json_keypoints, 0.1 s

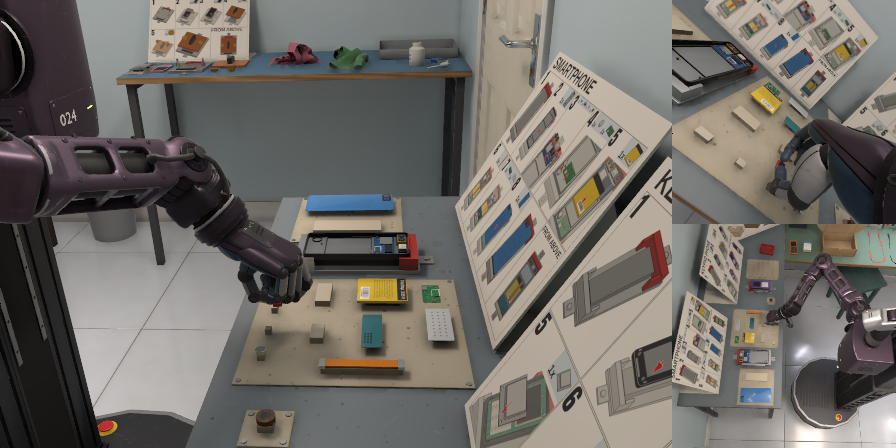R 447 -206 836, 1 0 -100, 100 4 1, 1, tips 14 28 91, 16 47 91, 6 37 56, -8 35 50, -18 34 45. Base. Camera 610 -838 1234, -13 90 -41, 99 12 -4
{"arm": {"points": [445.9, -206.2, 956.4, 436.7, -206.5, 836.3, 458.0, -205.6, 836.6], "thumb": [14.4, 28.2, 90.9], "index": [15.8, 47.4, 91.4], "middle": [5.6, 36.9, 56.1], "ring": [-8.0, 34.5, 50.4], "little": [-18.0, 33.9, 45.3]}, "base": [0.0, 0.0, 0.000]}

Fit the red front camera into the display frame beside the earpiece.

{"arm": {"points": [477.6, -163.6, 960.8, 474.9, -163.7, 840.4, 494.9, -162.8, 841.7], "thumb": [15.4, 32.2, 88.6], "index": [16.3, 43.9, 89.7], "middle": [5.5, 36.9, 56.4], "ring": [-8.0, 34.6, 50.4], "little": [-17.9, 33.9, 45.1]}, "base": [0.0, 0.1, 0.000]}
